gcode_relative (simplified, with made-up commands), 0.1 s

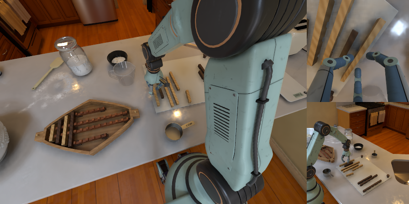R 440 63 41, 1 -1 -100, 6 100 0, 38, tips 0 -20 147, 26 16 147, -26 15 147. Base. Camera 37 190 596, 49 -15 -86, -30 -96 0

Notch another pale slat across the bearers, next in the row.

G91 G1 X-0.3 Y0.6 Z-3.5 A0.0 B0.0 C0.0 S37.1
